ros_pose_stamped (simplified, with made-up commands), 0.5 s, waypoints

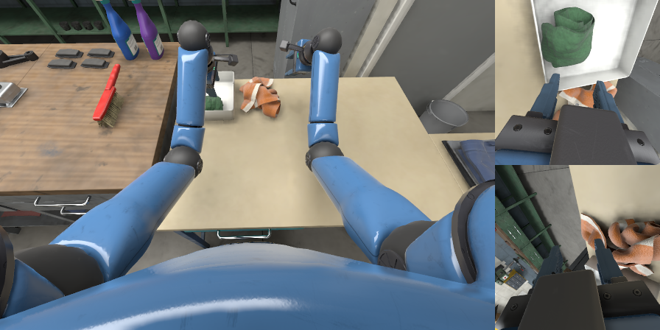R 783 -211 954, 66 21 -72, -75 7 -66, 51. L 697 82 944, 36 -7 -93, 91 -18 36, 53. Base. Camera 96 -4 1429, 48 -3 -88, -6 -100 0
right_pose: {position: {x: 0.7827, y: -0.2107, z: 0.9541}, orientation: {x: -0.662, y: 0.651, z: -0.171, w: 0.330}}
right_gripper: {position: 0.0511}
left_pose: {position: {x: 0.6970, y: 0.0816, z: 0.9437}, orientation: {x: 0.761, y: 0.622, z: 0.117, w: 0.143}}
left_gripper: {position: 0.0535}
base: {forward: 0.0000, left: 0.0000, turn_left: 0.000}

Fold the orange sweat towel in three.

right_pose: {position: {x: 0.7927, y: -0.2077, z: 0.9428}, orientation: {x: -0.455, y: 0.790, z: -0.082, w: 0.403}}
right_gripper: {position: 0.0481}
left_pose: {position: {x: 0.6894, y: 0.0563, z: 0.9457}, orientation: {x: 0.759, y: 0.617, z: 0.131, w: 0.161}}
left_gripper: {position: 0.0505}
base: {forward: -0.0001, left: 0.0000, turn_left: 0.000}
